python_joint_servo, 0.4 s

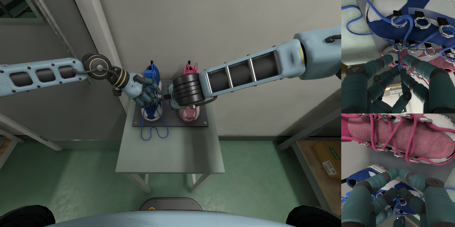R joints 112 22 -119 116 -121 61 96, 507 -17 942, 58 11 -81, -79 -16 -59, 0, tips 19 -6 130, 19 7 130, -19 8 131, -19 -8 131. L joints 98 51 -108 107 -65 40 39, 498 59 954, 13 -66 -74, 99 1 16, 14, tips 19 15 131, 19 -16 131, -19 -15 131, -19 15 131. Torso joints 681. Base. Head 0 55. Camera 141 1 1370, 56 0 -83, 0 -100 0
right.servo_j([1.958, 0.377, -2.081, 2.030, -2.117, 1.058, 1.673])
right.gripper.move(0.000)
right.move_thumb(0.019, -0.006, 0.130)
right.move_index(0.019, 0.007, 0.130)
right.move_middle(-0.019, 0.008, 0.131)
right.move_ring(-0.019, -0.008, 0.131)
left.servo_j([1.712, 0.889, -1.882, 1.875, -1.134, 0.700, 0.687])
left.gripper.move(0.014)
left.move_thumb(0.019, 0.015, 0.131)
left.move_index(0.019, -0.016, 0.131)
left.move_middle(-0.019, -0.015, 0.131)
left.move_ring(-0.019, 0.015, 0.131)
torso.move(0.681)
base.move(0.000, 0.000, 0.000)
head.move(0.001, 0.959)

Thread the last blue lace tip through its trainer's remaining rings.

right.servo_j([2.040, 0.220, -2.105, 2.066, -2.194, 1.293, 1.711])
right.move_thumb(0.019, -0.003, 0.129)
right.move_index(0.019, 0.004, 0.129)
right.move_middle(-0.019, 0.003, 0.129)
right.move_ring(-0.019, -0.004, 0.129)
left.servo_j([1.779, 0.780, -1.903, 1.784, -1.122, 0.846, 0.805])
